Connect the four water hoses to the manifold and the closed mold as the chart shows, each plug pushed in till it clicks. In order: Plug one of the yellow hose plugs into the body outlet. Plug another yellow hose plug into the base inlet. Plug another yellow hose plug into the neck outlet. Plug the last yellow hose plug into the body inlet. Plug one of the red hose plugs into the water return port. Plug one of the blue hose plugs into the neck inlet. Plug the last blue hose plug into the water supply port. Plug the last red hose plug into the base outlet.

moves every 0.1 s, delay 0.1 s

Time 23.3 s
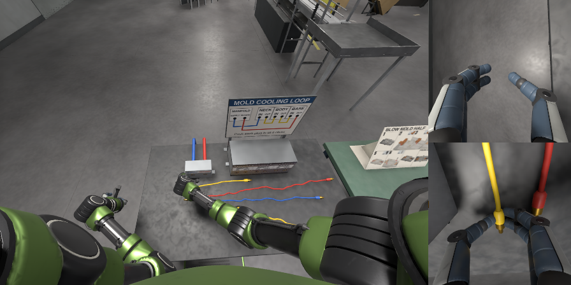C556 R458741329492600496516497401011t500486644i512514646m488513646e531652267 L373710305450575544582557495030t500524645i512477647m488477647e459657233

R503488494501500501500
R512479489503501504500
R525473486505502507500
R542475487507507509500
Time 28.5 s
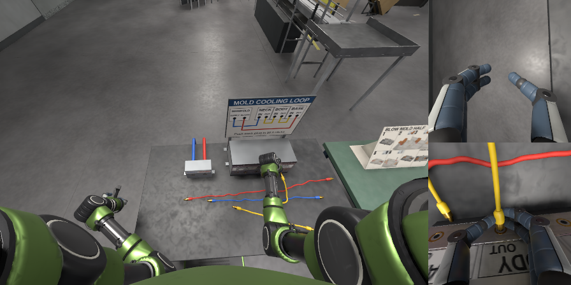C556 R583729349494599508400494492011t500486644i512514646m488513646e559657259 L373710306450575544582558495030t500524645i512477647m488477647e458657234

R500499517
Rt500529484i500475488m500475488
R500499512
R500499506
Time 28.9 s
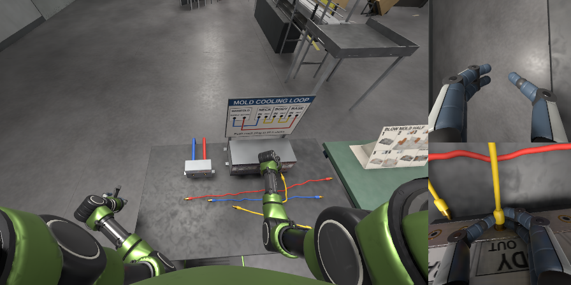C556 R583729352494600508400494493011t500486644i512514646m488513646e559657263 L373710306450575544582558495030t500524645i512477647m488477647e458657235

R501499501
R501499498
R501499495
hold
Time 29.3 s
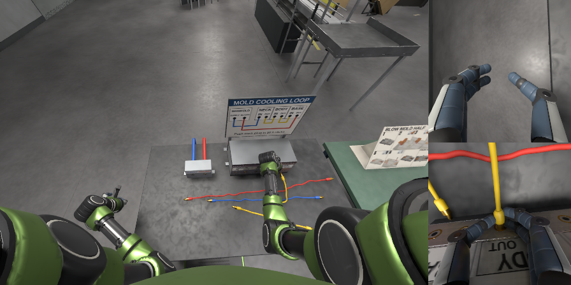C556 R583729351494599509400494493011t500486644i512514646m488513646e559657261 L373710305450575544582558495030t500524645i512477647m488477647e458657234

R500499496
hold
hold
R500499498t500522489i500481492m500481492
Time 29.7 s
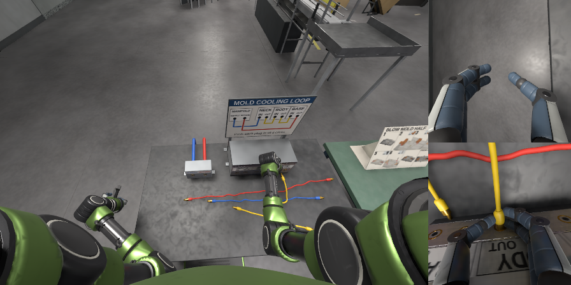C556 R583729350494599509400494493011t500486644i512514646m488513646e559657258 L373710305450575544582558495030t500524645i512477647m488477647e458657233

R500499499t500508497i500493498m500493498
Rt500499500i500501500m500501500
Rt500498500i500502500m500502500
Rt500497500i500503500m500503500
Rt500496500i500504500m500504500
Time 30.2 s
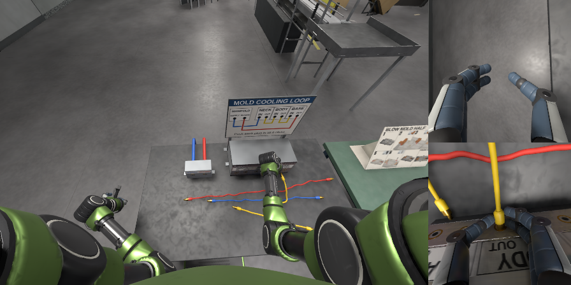C556 R583729350494599509400494493017t500483644i512516647m488516647e559657259 L373710305450575544582558495030t500524645i512477647m488477647e458657233

Rt500493501i500506500m500507500
Rt500495501
hold
Ri500502500
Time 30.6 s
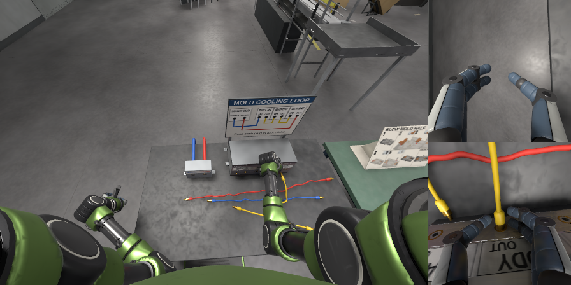C556 R583729350494599509400494493028t500477645i512522647m488522647e559657259 L373710305450575544582558495030t500524645i512477647m488477647e458657233

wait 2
R501496495t500499501
R502491490501500500500
R506484483505500498500
R514480479511499496500
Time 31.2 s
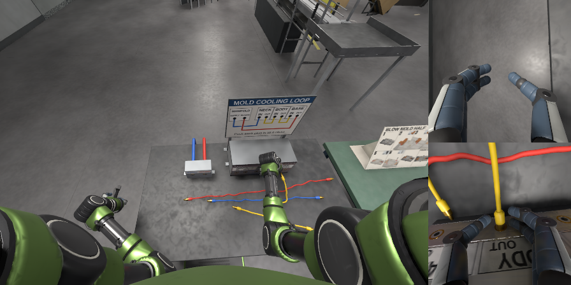C556 R583728349494599509400494493030t500476646i512523647m488523647e559657258 L373710305450575544582558495030t500524645i512477647m488477647e458657233

R530483482515498493500
R546489490515497492500
R559498501507496494500
R563505509498496497500
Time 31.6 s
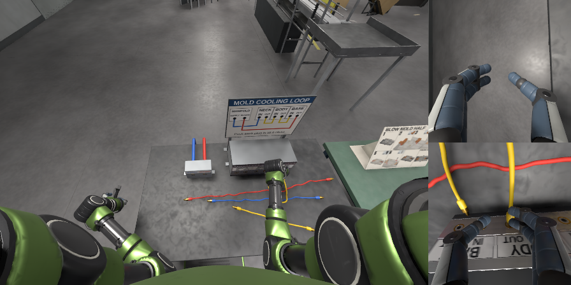C556 R591723344499597522400501491030t500476646i512523647m488523647e557658246 L373710305450575544582558495030t500524645i512477647m488477647e458657234

R557513513489497501500
R546518512485498504500
R529519507487499505500
R515516502491499504500
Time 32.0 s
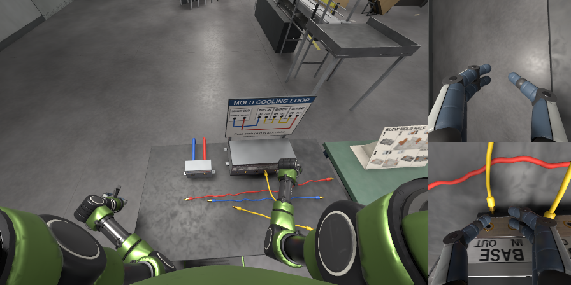C556 R611727348498599514401499487030t500476646i512523647m488523647e563657261 L373710305450575544582558495030t500524645i512477647m488477647e458657233

R504510499
hold
hold
hold
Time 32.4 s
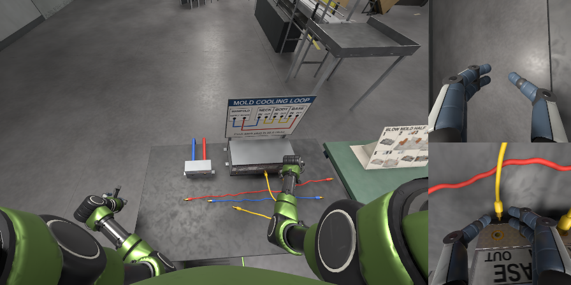C556 R613731348495600508401496487030t500476646i512523647m488523647e564656264 L373710305450575544582558495030t500524645i512477647m488477647e458657233

hold
hold
hold
hold
